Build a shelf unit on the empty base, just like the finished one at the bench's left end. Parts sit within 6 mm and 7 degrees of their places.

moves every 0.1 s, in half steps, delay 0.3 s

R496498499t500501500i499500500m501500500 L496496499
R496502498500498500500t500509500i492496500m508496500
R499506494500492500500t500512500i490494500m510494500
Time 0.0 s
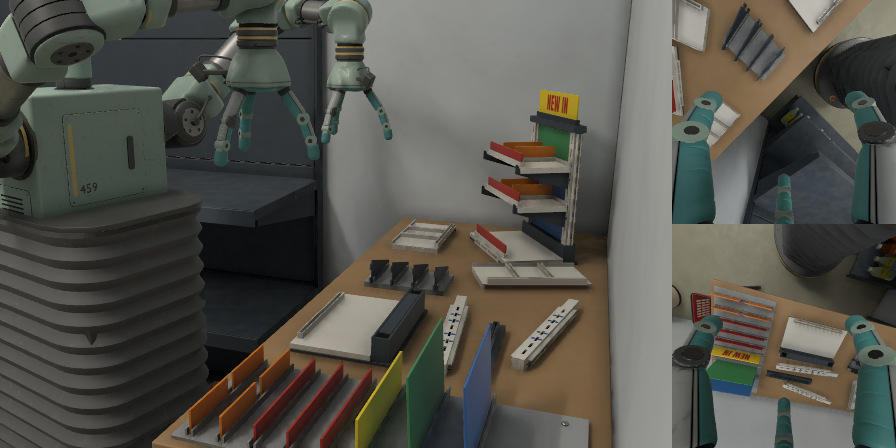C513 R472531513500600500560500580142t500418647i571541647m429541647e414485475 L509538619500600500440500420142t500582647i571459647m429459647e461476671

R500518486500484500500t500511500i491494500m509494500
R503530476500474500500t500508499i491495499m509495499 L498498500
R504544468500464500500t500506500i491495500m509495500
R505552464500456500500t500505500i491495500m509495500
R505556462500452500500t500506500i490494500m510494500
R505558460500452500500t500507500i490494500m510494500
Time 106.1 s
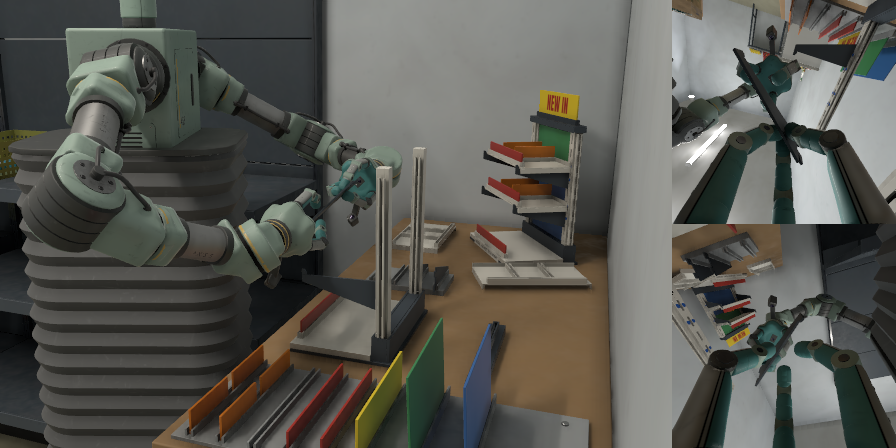C513 R491566551535501594435429526024t500481647i519511646m483510647e423537451 L504557561463501407566571475000t500509646i504495645m494495644e488551675

R502498514t500506500i496497500m505497500
Rt500506499i496497500m505497499
Rt500500499i496497500m501499499
Ri495497500
Ri495497499
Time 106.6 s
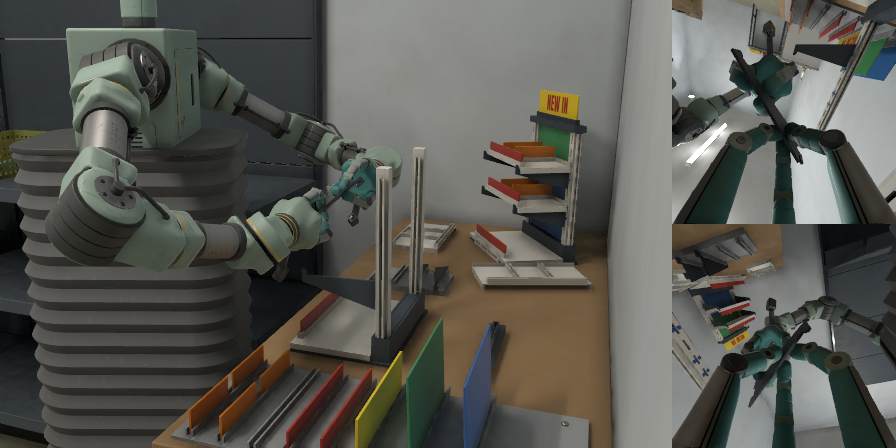C513 R493567558536503593435429527009t500490648i513508647m490507647e428542453 L504557561463501407566571475000t500509646i504495645m494495644e488551675

Ri495497500
Ri495496499
Ri498498499m501499500
Rt500510495i489492491m511493493
Rt500518490i479487483m521487485
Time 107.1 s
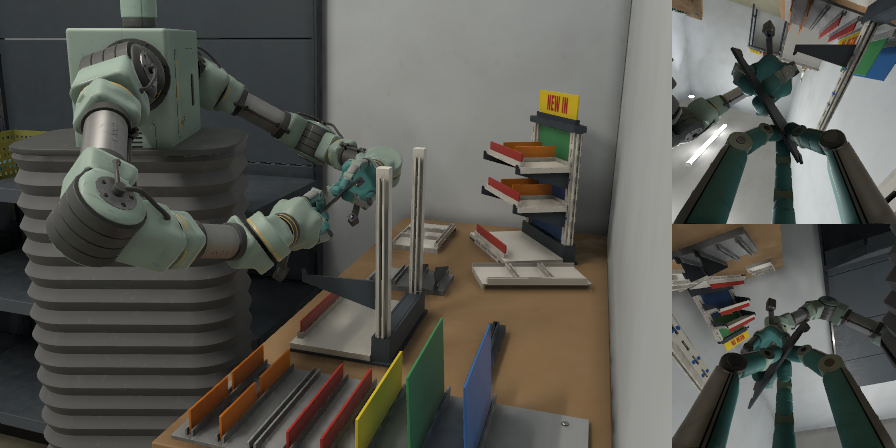C513 R493567558536503593435429527006t500488647i508506647m490506646e428542453 L505557561463501407566571475000t500509646i504495645m494495644e488551675

Rt500524485i474484477m526485479
Rt500522486
Ri476484479
hold
hold
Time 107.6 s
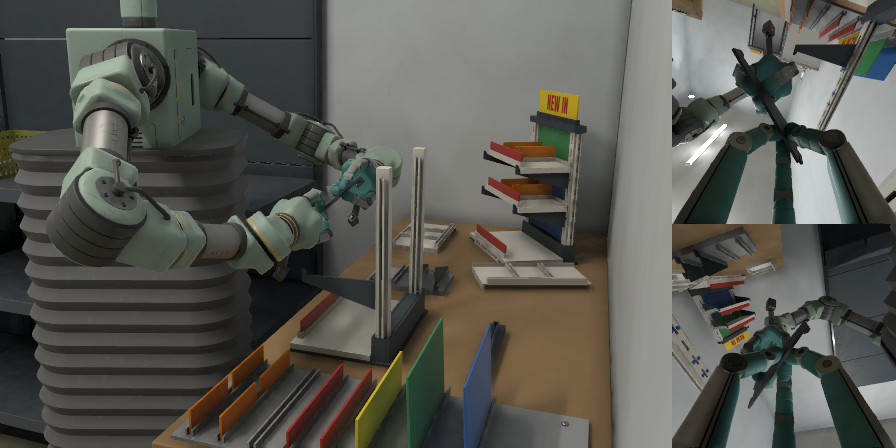C513 R493567558536503593435429527000t500490646i505504645m494504645e428542453 L505557561463501407566571475000t500509646i504495645m494495644e488551675

Lt500488494i487509491m513508492
Ri475484478 Lt500499500i499500500m501500500
Lt500502500i501499500m499499500
Lt500502499i502499499m498499499
L498498502t500503499i503499499m497499499
Lt500507500i508497500m493497500
Lt500508500i509497501m494497501
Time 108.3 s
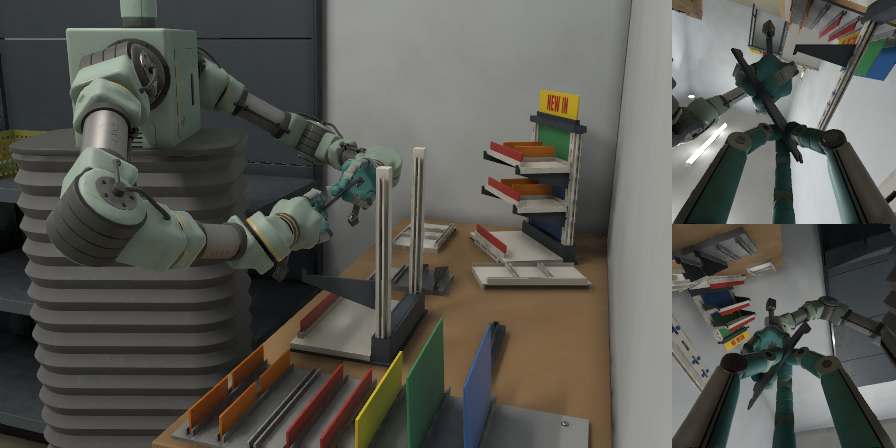C513 R493567558536503593435429527000t500491646i504504645m494504644e428542453 L505557561463501407566571475003t500511647i506494646m493494645e488551675

Lt500505500m494498502
Lt500502500
hold
R498498500 L499496506i501500500
R496498498 L502496514m499499500
